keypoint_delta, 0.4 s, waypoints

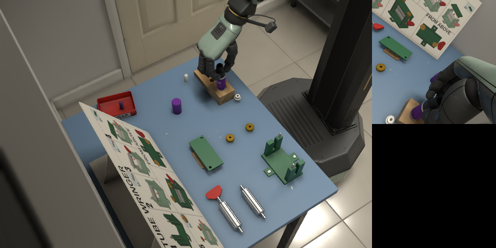R 62 913 797, 7 100 4, -87 8 -49, 19, tips 21 35 148, 30 72 149, 8 73 149, -13 52 67. Base. Camera 1036, -3 83 56, 100 4 0

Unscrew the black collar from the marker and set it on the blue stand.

R506500489470501507516498504t500526492i498491497m500490496r500500500 B500500500
